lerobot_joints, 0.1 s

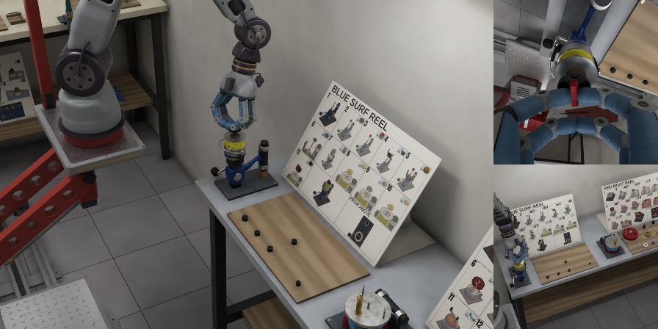R joints 29 19 127 -21 49 54, 533 -236 194, -32 -13 -94, 39 -92 0, 4, tips 18 -11 130, 18 9 130, -18 6 129, -18 -6 129. Torso joints 481. Base. Camera -119 -1538 1105, 39 72 -58, 88 -47 1
{"j1.pos": 28.8, "j2.pos": 19.3, "j3.pos": 126.9, "j4.pos": -21.1, "j5.pos": 48.8, "j6.pos": 54.0, "grip.pos": 3, "thumb_x.pos": 18.2, "thumb_y.pos": -11.0, "thumb_z.pos": 130.0, "index_x.pos": 18.4, "index_y.pos": 8.9, "index_z.pos": 130.4, "middle_x.pos": -18.4, "middle_y.pos": 5.9, "middle_z.pos": 129.4, "ring_x.pos": -18.4, "ring_y.pos": -5.8, "ring_z.pos": 129.5, "t1.pos": 480.7, "forward.pos": 0.0, "left.pos": 0.0, "turn_left.pos": 0.0}

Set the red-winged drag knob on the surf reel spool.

{"j1.pos": 29.0, "j2.pos": 19.5, "j3.pos": 126.7, "j4.pos": -21.1, "j5.pos": 48.7, "j6.pos": 54.0, "grip.pos": 0, "thumb_x.pos": 18.2, "thumb_y.pos": -4.4, "thumb_z.pos": 126.4, "index_x.pos": 18.4, "index_y.pos": -1.6, "index_z.pos": 124.5, "middle_x.pos": -18.4, "middle_y.pos": -2.5, "middle_z.pos": 124.3, "ring_x.pos": -18.4, "ring_y.pos": 2.2, "ring_z.pos": 124.3, "t1.pos": 480.8, "forward.pos": 0.1, "left.pos": 0.0, "turn_left.pos": 0.0}
